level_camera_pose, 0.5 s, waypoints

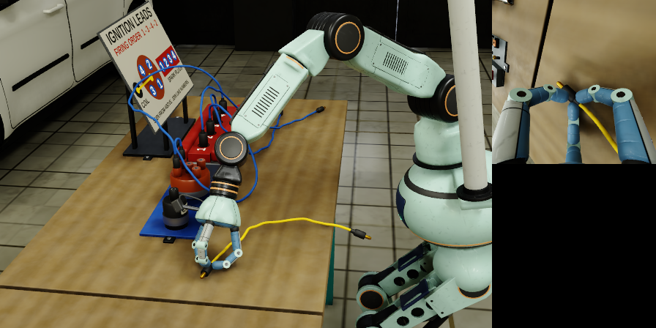R -102 763 1145, -21 82 -54, 31 58 76, 12, tips 0 -17 131, 11 6 132, -11 6 132. Base. Camera 770, -1 42 91, 100 3 0
R474691536479582446531558576012t500500500i500500500m500500500 B500500500

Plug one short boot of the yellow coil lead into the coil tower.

R475686536479582447530557576000t500501500i495498497m506498497
